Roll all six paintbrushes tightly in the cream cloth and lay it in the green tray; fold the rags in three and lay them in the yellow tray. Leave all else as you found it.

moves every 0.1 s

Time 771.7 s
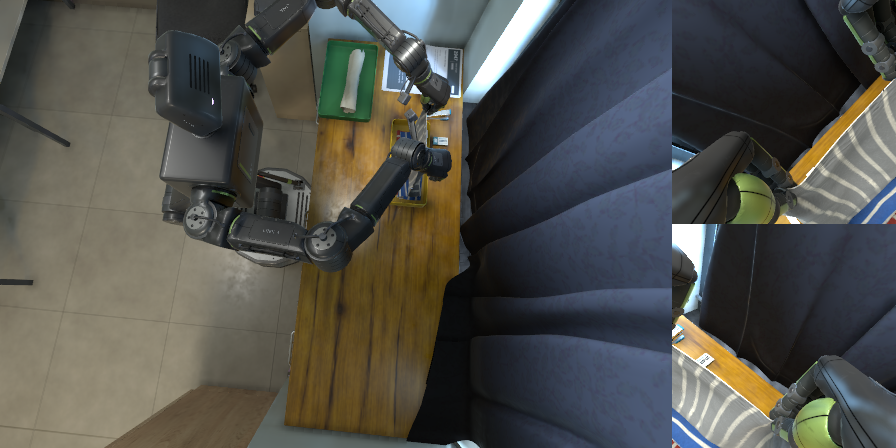C579 R569733342500599514600500505000t514542624i521549625m503552627r488547622l473549609e496678274 L570737387501600504404500529000t514457624i521448626m504451624r487454622l472451610e492682447

R490508500 L490507500
R489508500 L490508500
R490508499 L490508500
R490508499 L490507500
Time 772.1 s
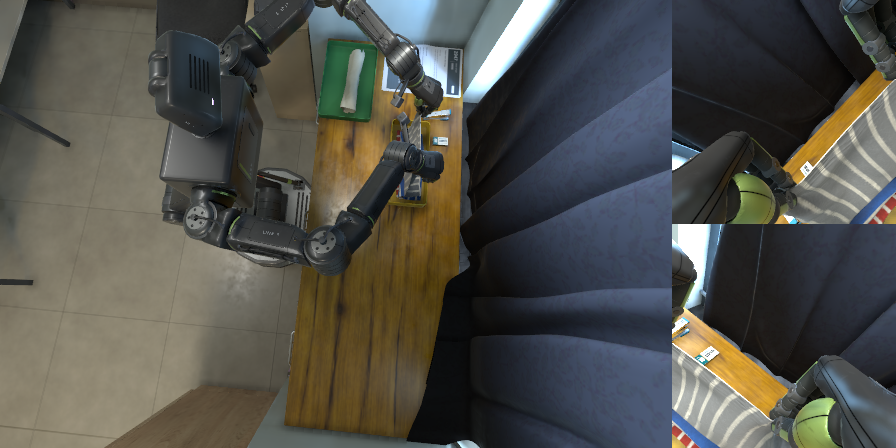C579 R565737342500599514600500505000t514542624i521549625m503552627r488547622l473549609e495679272 L566741387501600504404500529000t514457624i521448626m504451624r487454622l472451610e491684449

R490508500 L490507500
R490507500 L490507500
R491506500 L491507500
R492505499 L493506500
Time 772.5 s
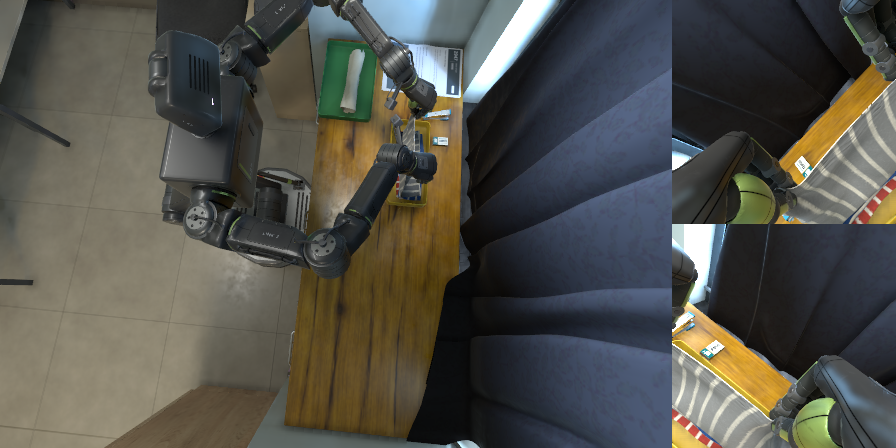C579 R561740342499599514600500505000t514542624i521549625m503552627r488547622l473549609e495679270 L563744388501600504404500529000t514457624i521448626m504451624r487454622l472451610e489685451

R494504499 L495504499
R496502499 L496502499
R497500499 L497500499e500497499
R498499499
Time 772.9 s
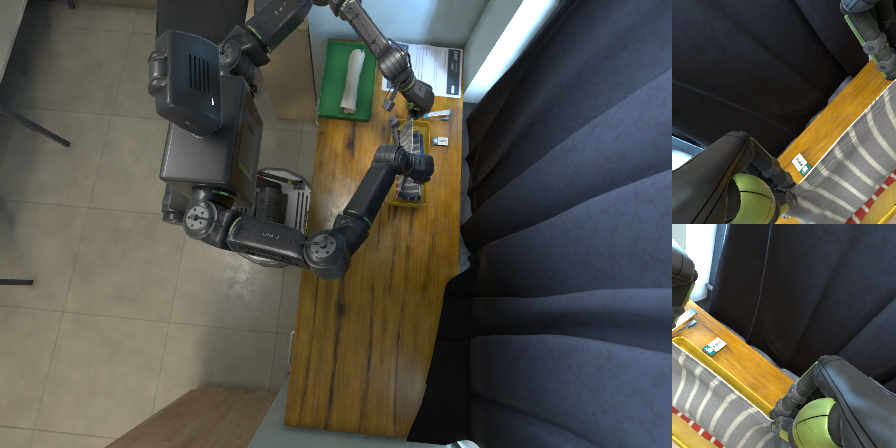C579 R560742342499599514600500505000t514542624i521549625m503552627r488547622l473549609e495680270 L562745388501600504404500529000t514457624i521448626m504451624r487454622l472451610e489685452

hold
hold
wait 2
R499501499 L499501500
R499503499 L499503500
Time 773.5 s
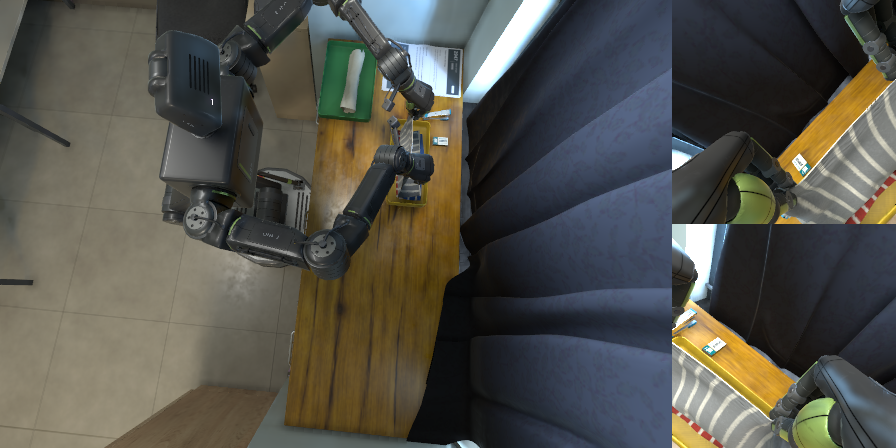C579 R560742342499599514600500505000t514542624i521549625m503552627r488547622l473549609e495680270 L562746388501600504404500529000t514457624i521448626m504451624r487454622l472451610e489685452

R500506499 L500506499
R501507499 L501507499500501500500
R504508499 L504508499
R508508499 L508507499
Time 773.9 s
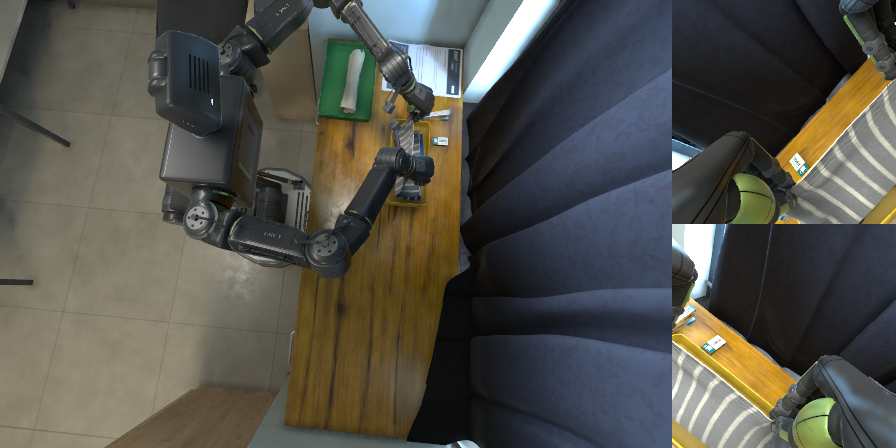C579 R562745342499599514600500505000t514542624i521549625m503552627r488547622l473549609e496682270 L563749388501600504405500530000t514457624i521448626m504451624r487454622l472451610e490687451

R510507498 L510506498
R511506498 L512505498
R511505498 L512505498
R511505498 L511505498
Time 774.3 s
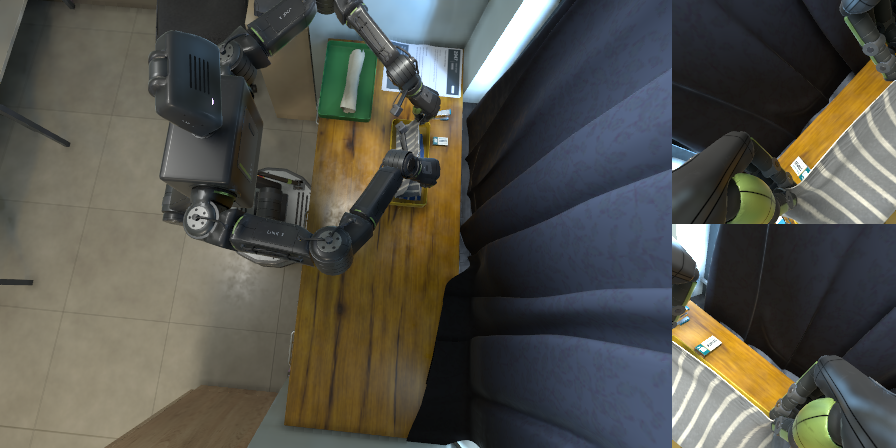C579 R567749342499599514600500505000t514542624i521549625m503552627r488547622l473549609e497685272 L569753387501600504405500530000t514457624i521448626m504451624r487454622l472451610e493688448

R510506498 L510506499
R510507499 L509506499
R509508499 L508507499
R509508498 L508508498
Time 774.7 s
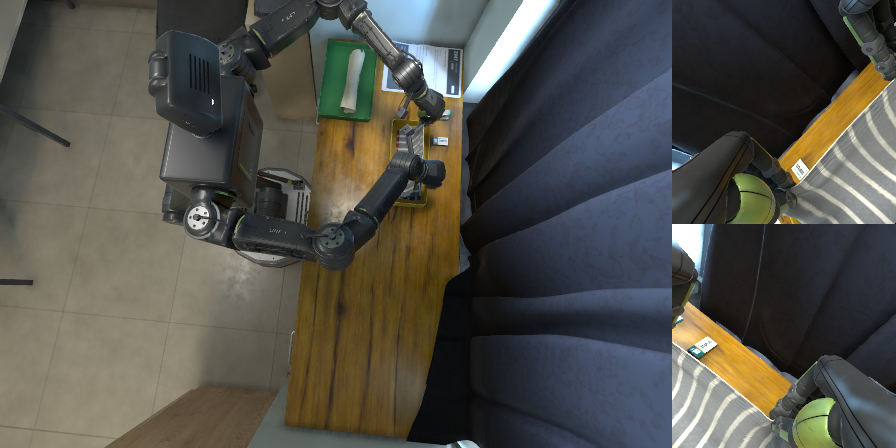C579 R572752342499599514600500505000t514542624i521549625m503552627r488547622l473549609e499688275 L573756387501600503405500530000t514457624i521448626m504451624r487454622l472451610e495691446

R508509498 L508508498
R508509498 L508508499
R508509499 L508508499
R508509499 L508508498e505502491
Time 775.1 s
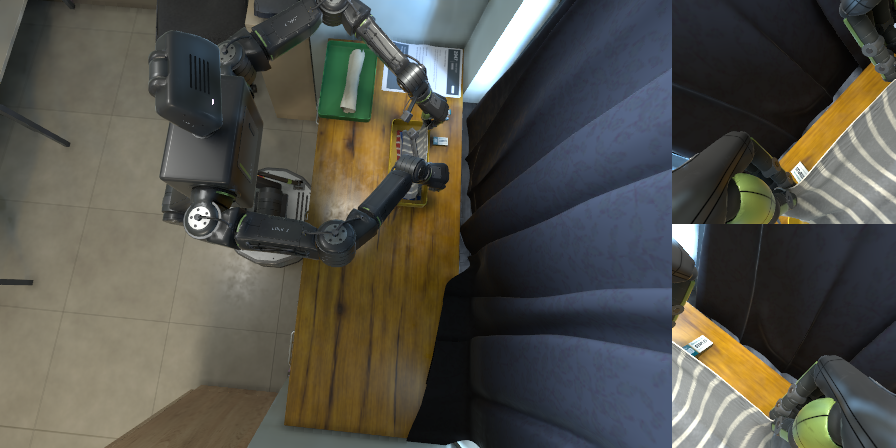C579 R576757341499599514600500505000t514542624i521549625m503552627r488547622l473549609e500692278 L577760387501600503405500530000t514457624i521448626m504451624r487454622l472451610e497693443

R509509498 L508509498
R508509498 L508507499
R508509499 L507508499
R508509499 L508508499
